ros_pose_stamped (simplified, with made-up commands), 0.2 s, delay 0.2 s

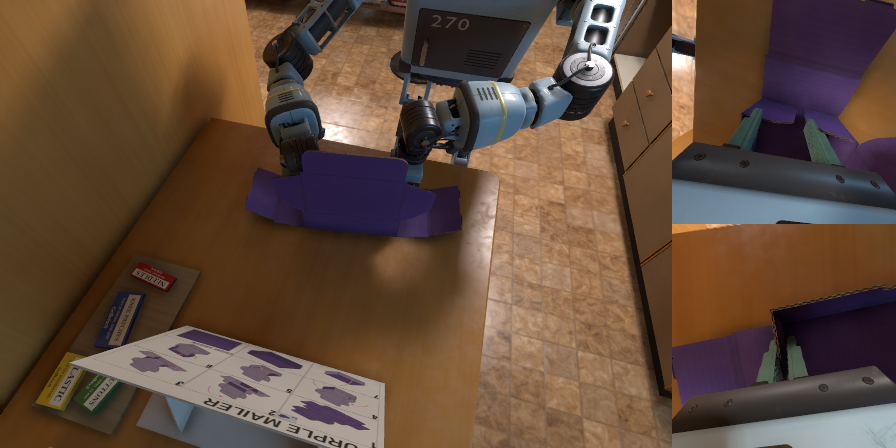R 501 -310 799, -41 -6 -91, -15 99 0, 11. L 487 -81 841, -11 -2 -99, 99 12 -11, 59. Base. Camera 1113 -96 1544, -55 -13 -82, -25 97 1
right_pose: {position: {x: 0.5010, y: -0.3097, z: 0.7989}, orientation: {x: 0.071, y: -0.974, z: 0.018, w: 0.213}}
right_gripper: {position: 0.0107}
left_pose: {position: {x: 0.4874, y: -0.0814, z: 0.8409}, orientation: {x: -0.661, y: -0.749, z: 0.045, w: 0.035}}
left_gripper: {position: 0.0594}
base: {forward: 0.0000, left: 0.0000, turn_left: 0.000}

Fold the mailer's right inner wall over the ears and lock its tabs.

right_pose: {position: {x: 0.5057, y: -0.3208, z: 0.8494}, orientation: {x: 0.070, y: -0.977, z: 0.011, w: 0.202}}
right_gripper: {position: 0.0519}
left_pose: {position: {x: 0.4882, y: -0.0834, z: 0.8314}, orientation: {x: -0.660, y: -0.747, z: 0.059, w: 0.050}}
left_gripper: {position: 0.0556}
base: {forward: 0.0001, left: 0.0000, turn_left: 0.000}
